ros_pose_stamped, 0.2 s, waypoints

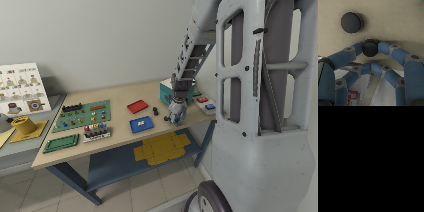R 726 -82 18, 0 0 -100, 25 -97 0, 21, tips 18 -19 146, 18 18 146, -18 6 142, -18 -5 142. Base. Head -19 39. Camera 321 162 503, 74 -26 -63, -33 -94 0
pose: {position: {x: 0.7257, y: -0.0818, z: 0.0179}, orientation: {x: -0.992, y: -0.124, z: 0.000, w: 0.001}}
gripper: {position: 0.0213}
thumb: {thumb_x: 0.0177, thumb_y: -0.0194, thumb_z: 0.1465}
index: {index_x: 0.0184, index_y: 0.0179, index_z: 0.1462}
middle: {middle_x: -0.0184, middle_y: 0.0057, middle_z: 0.1417}
ring: {ring_x: -0.0184, ring_y: -0.0054, ring_z: 0.1417}
base: {forward: 0.0000, left: 0.0000, turn_left: 0.000}
head: {pan: -0.334, tilt: 0.677}

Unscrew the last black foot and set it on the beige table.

pose: {position: {x: 0.7259, y: -0.0818, z: 0.0157}, orientation: {x: -0.992, y: -0.126, z: -0.001, w: 0.000}}
gripper: {position: 0.0066}
thumb: {thumb_x: 0.0177, thumb_y: -0.0023, thumb_z: 0.1394}
index: {index_x: 0.0194, index_y: -0.0075, index_z: 0.1352}
middle: {middle_x: -0.0184, middle_y: -0.0063, middle_z: 0.1357}
ring: {ring_x: -0.0184, ring_y: 0.0066, ring_z: 0.1357}
